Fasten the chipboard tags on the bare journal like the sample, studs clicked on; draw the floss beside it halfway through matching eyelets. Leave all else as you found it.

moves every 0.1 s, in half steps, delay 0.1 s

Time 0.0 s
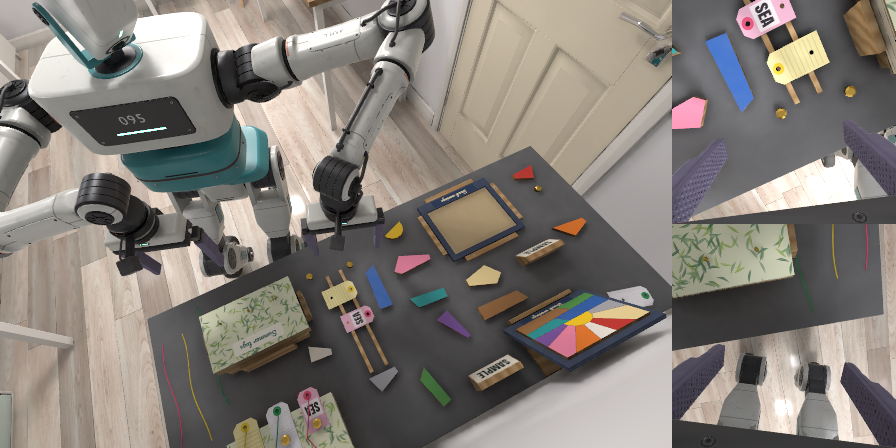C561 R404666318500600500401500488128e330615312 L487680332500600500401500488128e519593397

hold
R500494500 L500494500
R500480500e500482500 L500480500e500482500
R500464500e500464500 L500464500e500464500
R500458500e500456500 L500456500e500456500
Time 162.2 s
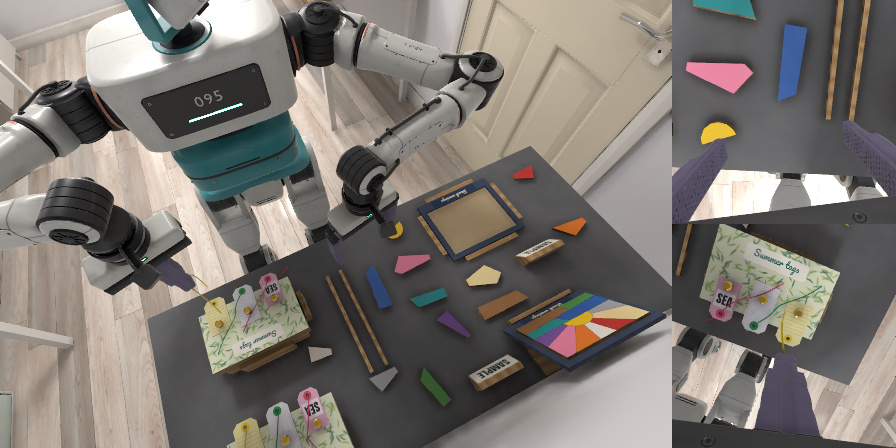C561 R417645301500600500421500438000e342589299 L497677333500600500420500440127e551615386

hold
hold
hold
hold
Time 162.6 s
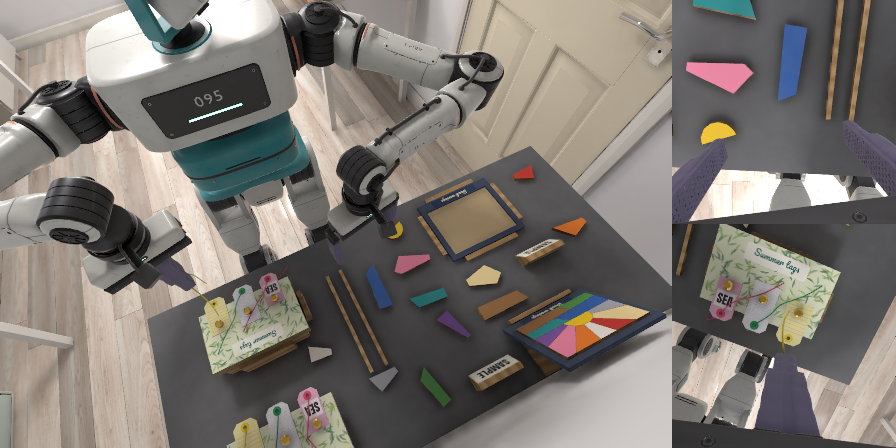C561 R417645301500600500421500438000e342589299 L497677333500600500420500440127e551615386

hold
hold
hold
hold
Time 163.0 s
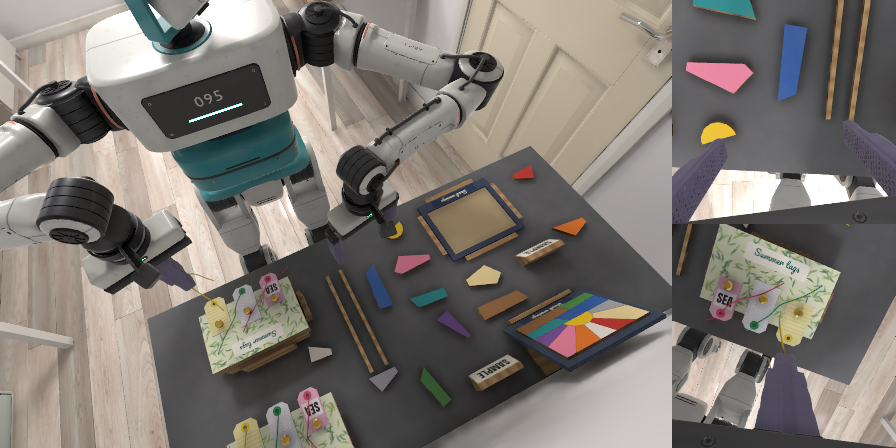C561 R417645301500600500421500438000e342589299 L497677333500600500420500440127e551615386

hold
hold
hold
hold
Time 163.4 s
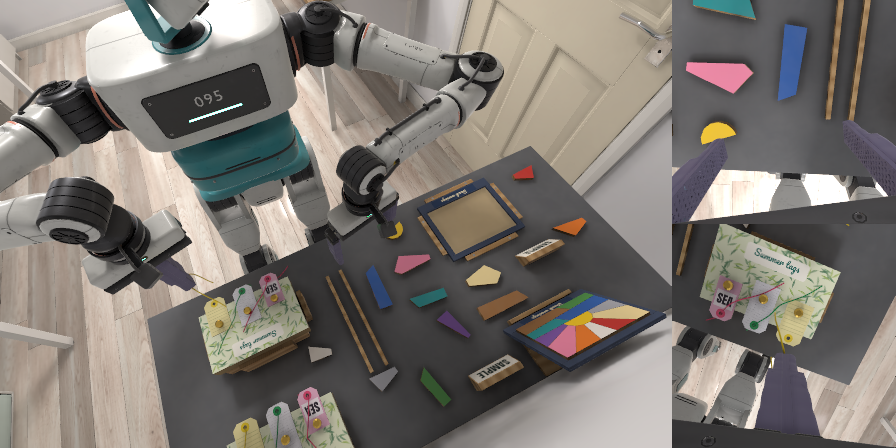C561 R417645301500600500421500438000e342589299 L497677333500600500420500440127e551615386

hold
hold
hold
hold
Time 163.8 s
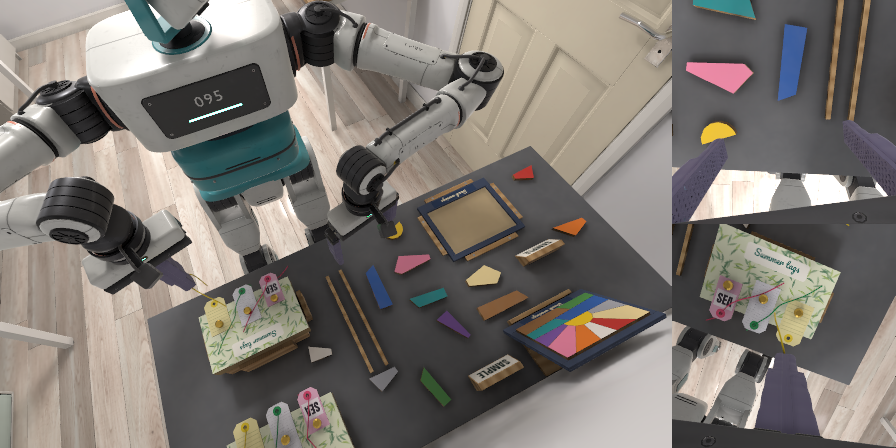C561 R417645301500600500421500438000e342589299 L497677333500600500420500440127e551615386

hold
hold
hold
hold
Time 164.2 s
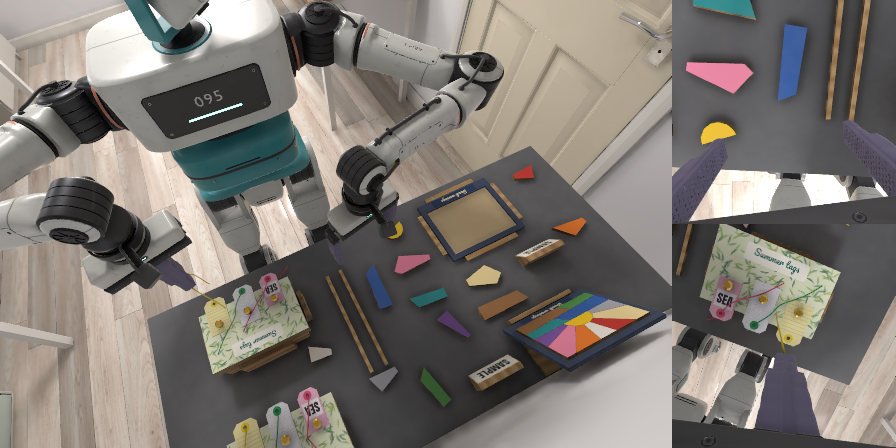C561 R417645301500600500421500438000e342589299 L497677333500600500420500440127e551615386

hold
hold
hold
hold
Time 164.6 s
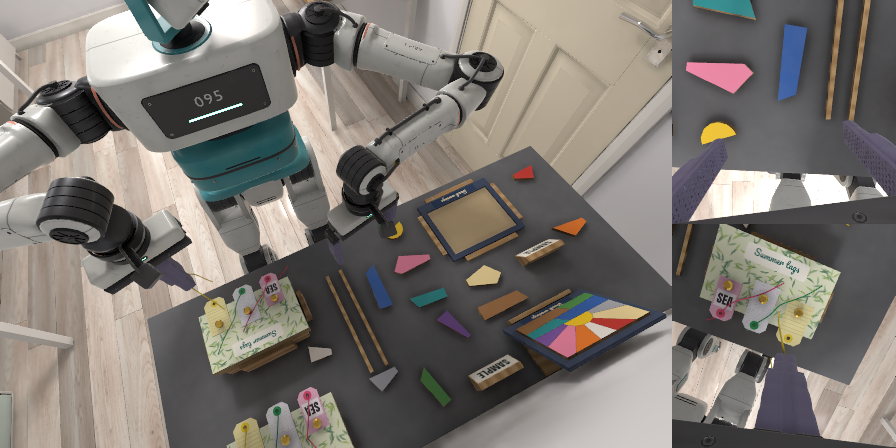C561 R417645301500600500421500438000e342589299 L497677333500600500420500440127e551615386

hold
hold
hold
hold
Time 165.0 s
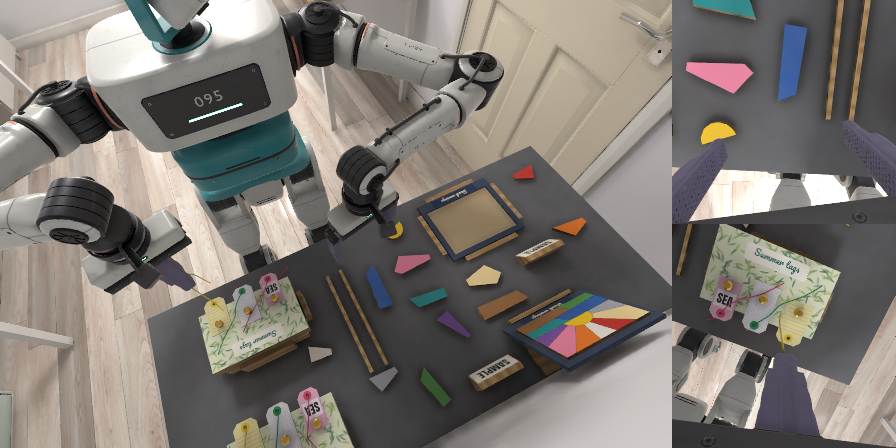C561 R417645301500600500421500438000e342589299 L497677333500600500420500440127e551615386

hold
hold
hold
hold
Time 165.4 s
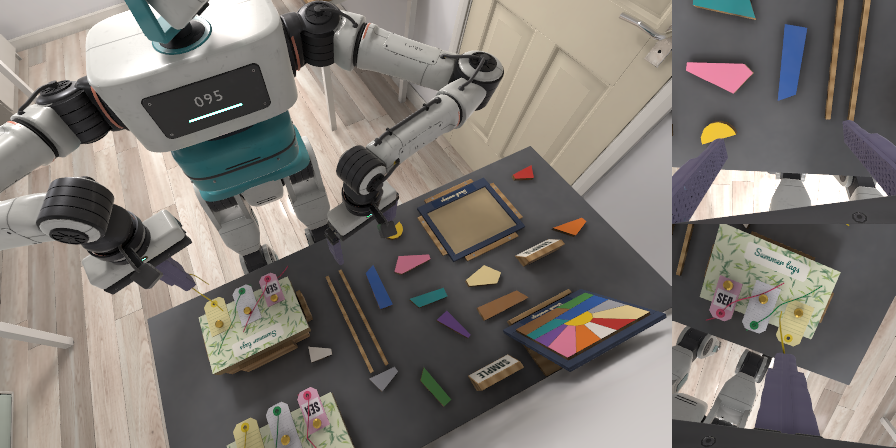C561 R417645301500600500421500438000e342589299 L497677333500600500420500440127e551615386

hold
hold
hold
hold
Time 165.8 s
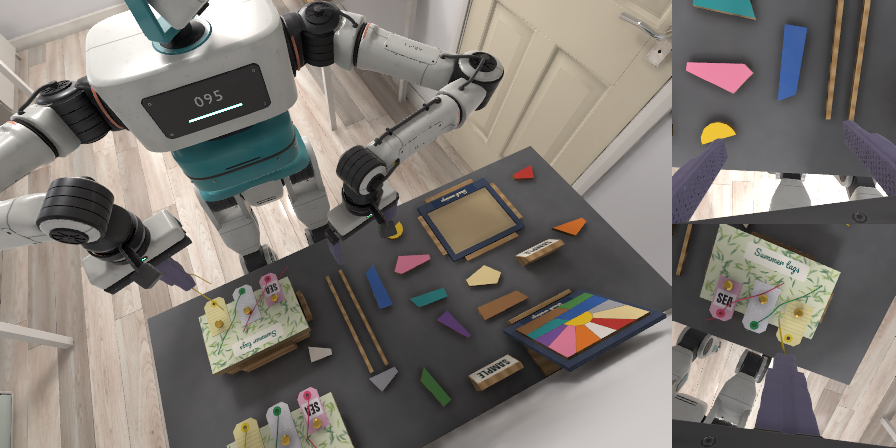C561 R417645301500600500421500438000e342589299 L497677333500600500420500440127e551615386

hold
hold
hold
hold
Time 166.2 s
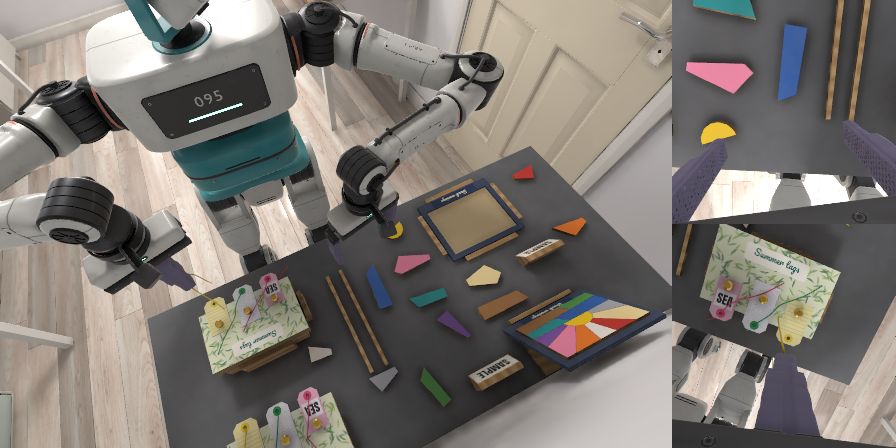C561 R417645301500600500421500438000e342589299 L497677333500600500420500440127e551615386

hold
hold
hold
hold
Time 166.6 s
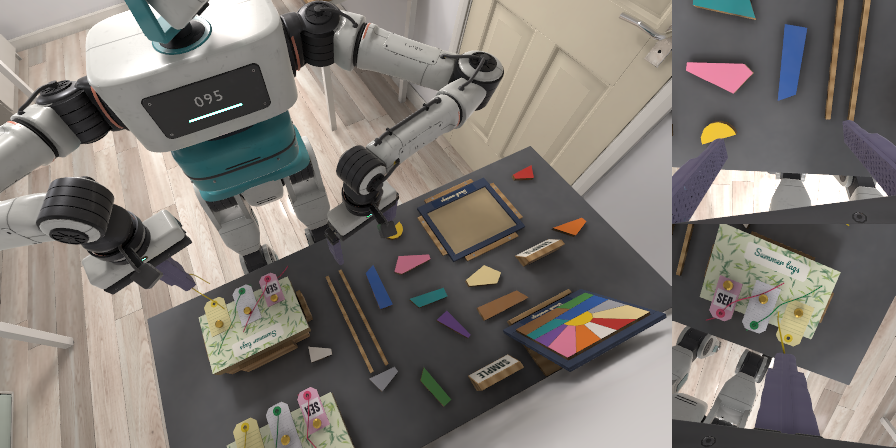C561 R417645301500600500421500438000e342589299 L497677333500600500420500440127e551615386

hold
hold
hold
hold
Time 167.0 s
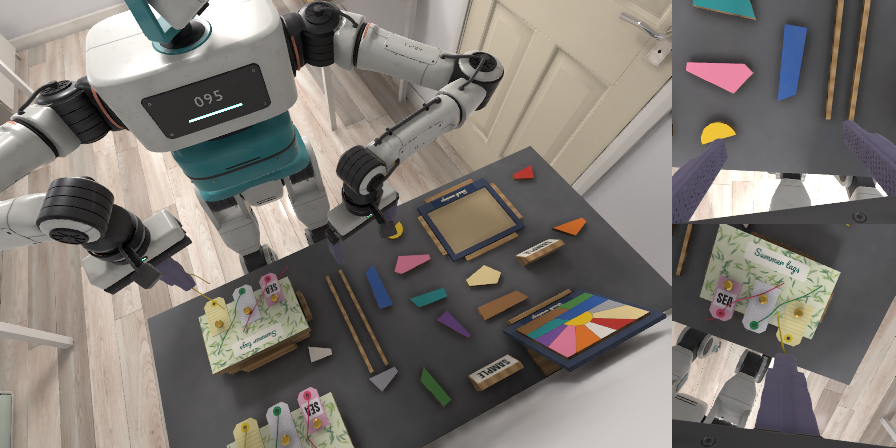C561 R417645301500600500421500438000e342589299 L497677333500600500420500440127e551615386

hold
hold
hold
hold
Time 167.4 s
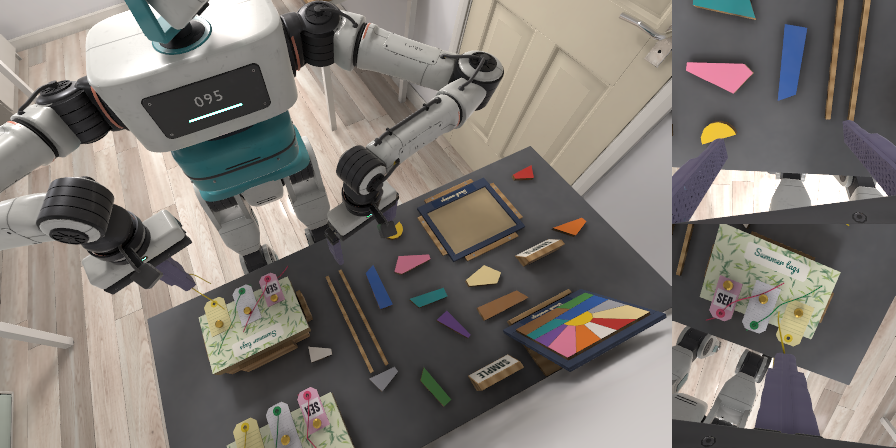C561 R417645301500600500421500438000e342589299 L497677333500600500420500440127e551615386

hold
hold
hold
hold
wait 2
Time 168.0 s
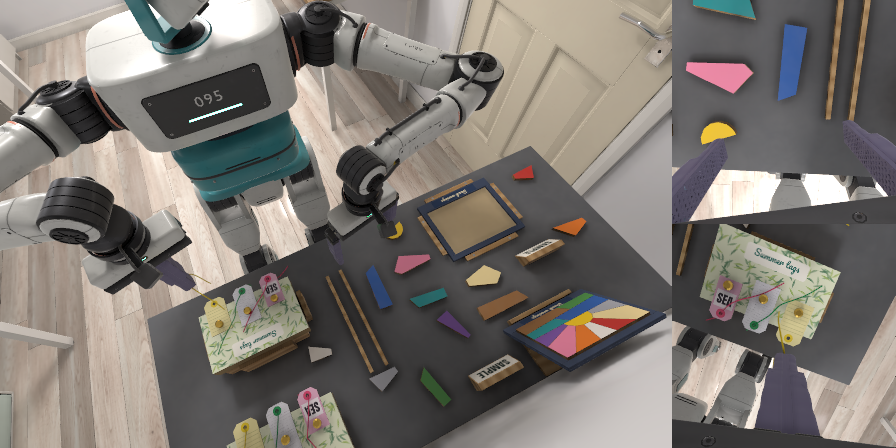C561 R417645301500600500421500438000e342589299 L497677333500600500420500440127e551615386

hold
hold
hold
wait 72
R500502496
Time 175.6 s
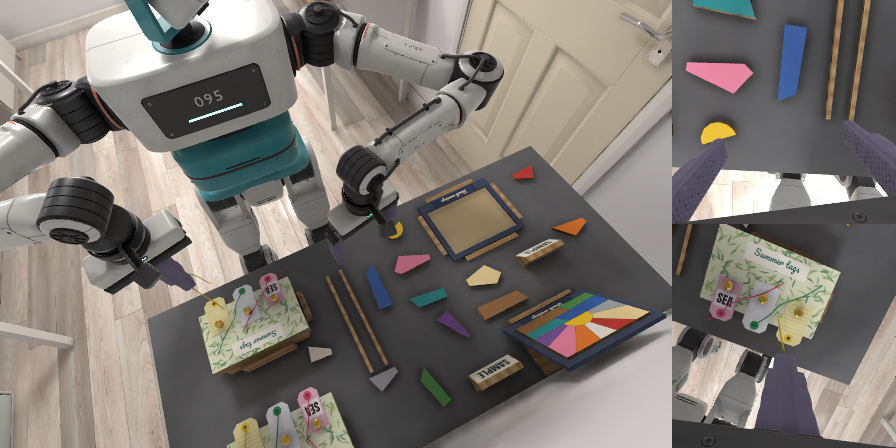C561 R417645301500600500421500438000e342589299 L497677333500600500420500440127e551615386

R501502492
R501502488
R501502482
R502504474
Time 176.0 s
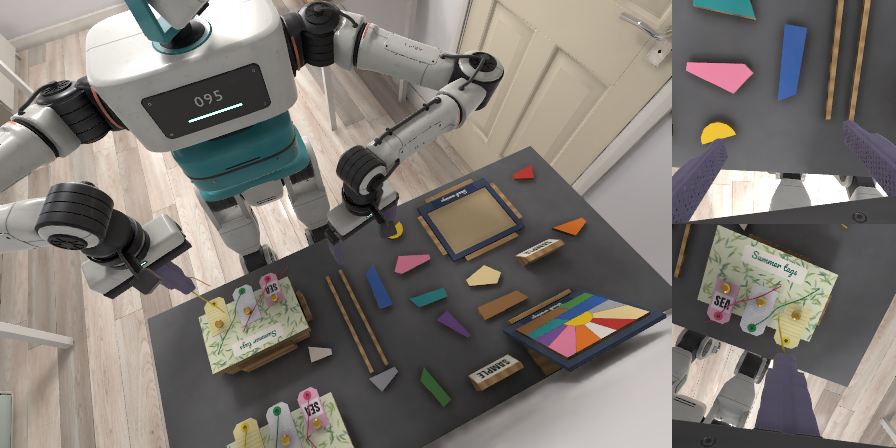C561 R417646299500600500421500438000e342589299 L497677333500600500420500440127e551615386

R500506472
R502510474
R501512478
R503516484
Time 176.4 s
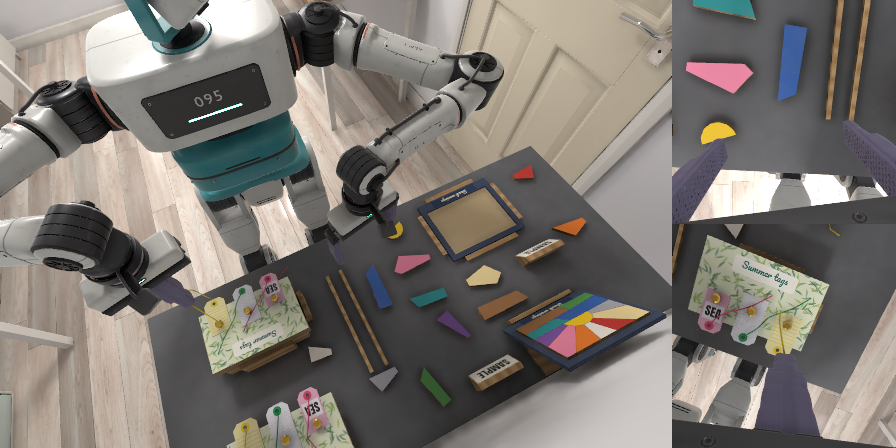C561 R417648293500600500421500438000e343591298 L497677333500600500420500440127e551615386

R503520490
R504522496
R504524498
R504526498
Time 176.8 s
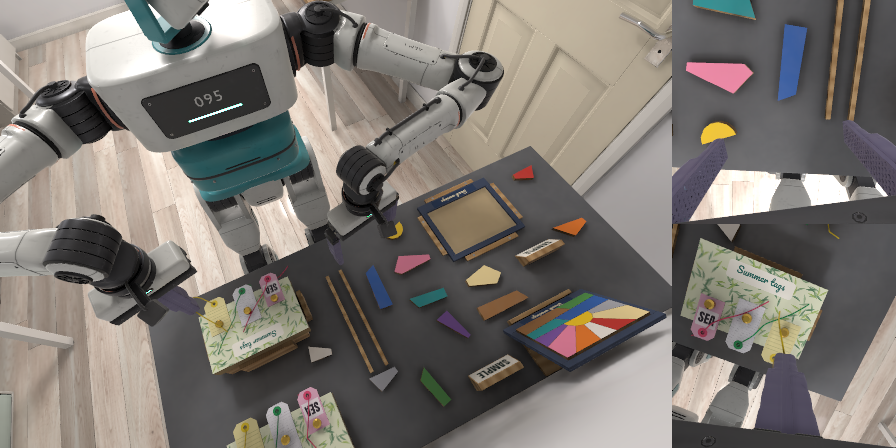C561 R418653291500600500421500438000e344593297 L497677333500600500420500440127e551615386

R502526498
R506526496
R510526495
R514526495
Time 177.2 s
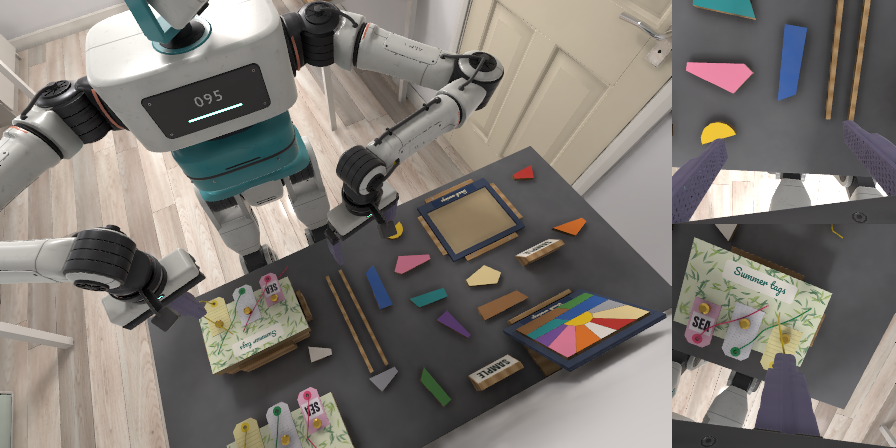C561 R419658291500600500421500438000e344595297 L497677333500600500420500440127e551615386

R514526495
R512528499
R506530502
R499532508e498510500
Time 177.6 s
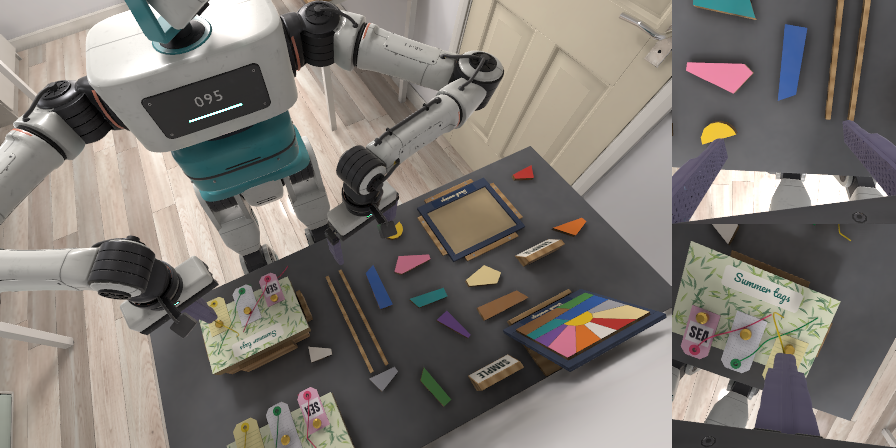C561 R422664290500600500421500438000e347598296 L497677333500600500420500440127e551615386

R493534516e492508501
R487534517e488510503
R485534519
R485532517
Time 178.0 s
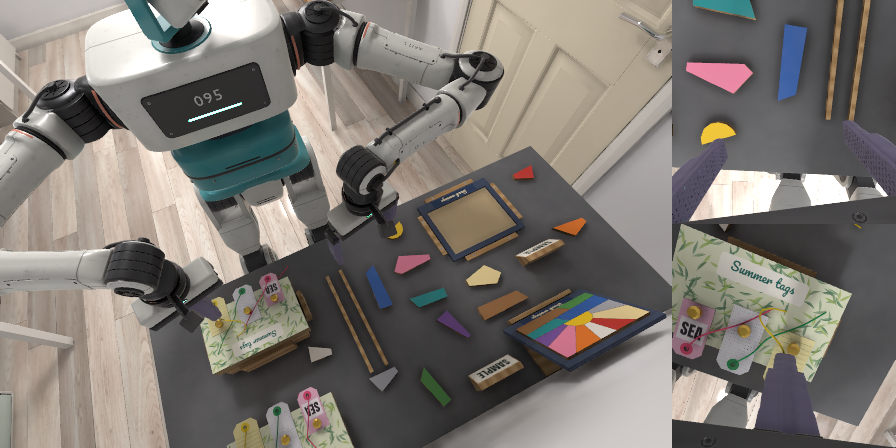C561 R420672293500600500421500438000e346600296 L497677333500600500420500440127e551615386

R489528515
R489524513
R491518511
R495512508
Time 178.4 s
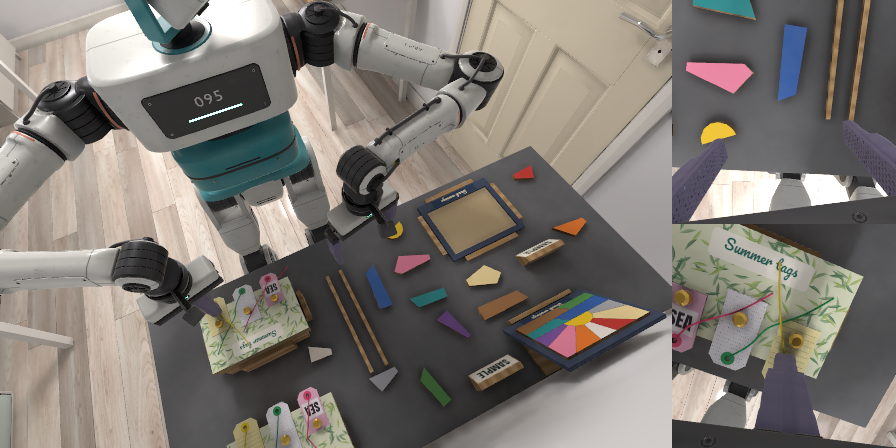C561 R417677296500600500421500438000e343603297 L497677333500600500420500440127e551615386

R498506504
hold
hold
R500500500
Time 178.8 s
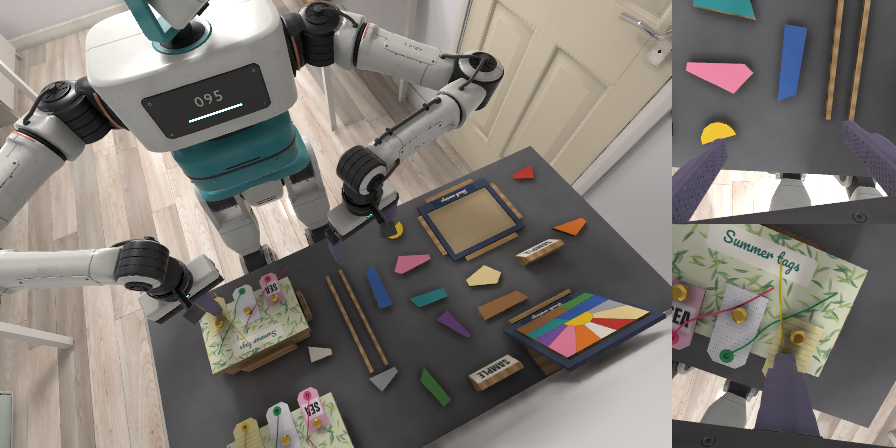C561 R417679297500600500421500438000e342604297 L497677333500600500420500440127e551615386

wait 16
R500500500500500500515
hold
hold
hold
hold
hold
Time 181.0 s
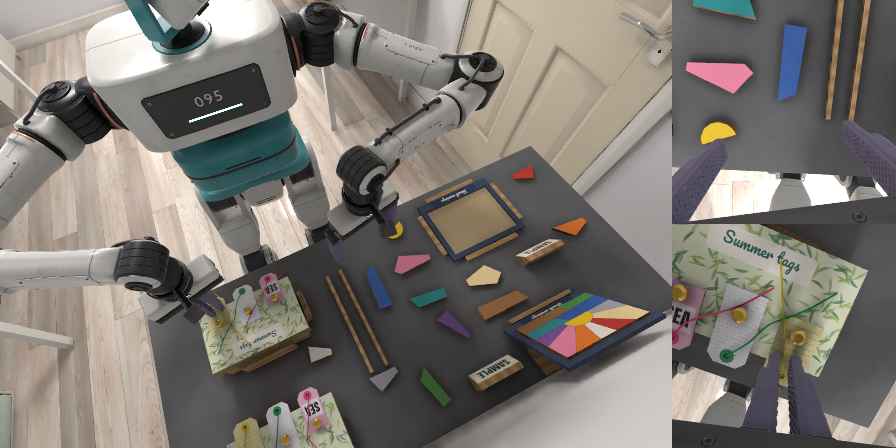C561 R417679297500600500421500438015e342604297 L497677333500600500420500440127e551615386

hold
hold
hold
hold
